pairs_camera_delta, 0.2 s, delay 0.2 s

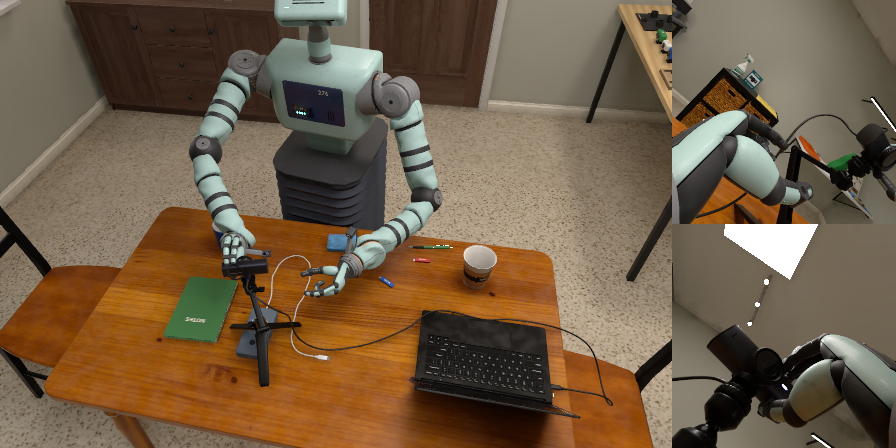R -230 95 1105, 8 69 -72, -1 -72 -69, 28, tips 13 16 104, 17 57 105, 4 57 105. L -69 142 1186, -98 9 -18, -19 -66 73, 30, tips 13 -10 104, 13 -68 105, 5 -37 62. Base. Camera 1151, -4 -72 -69

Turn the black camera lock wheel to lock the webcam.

R: position x=+0 y=+1 z=+1 rotation rx=-0.1 ry=+0.1 rz=+0.0 grip=-15 thumb thumb_x=+4 thumb_y=+33 thumb_z=-12 index index_x=-1 index_y=-20 index_z=-7 middle middle_x=+0 middle_y=-12 middle_z=-5 | L: position x=+0 y=+0 z=+0 grip=+1 thumb thumb_x=+0 thumb_y=+0 thumb_z=+0 index index_x=+0 index_y=+0 index_z=+0 middle middle_x=+0 middle_y=-1 middle_z=+0 | base forward=+0 left=+0 turn_left=+0.0
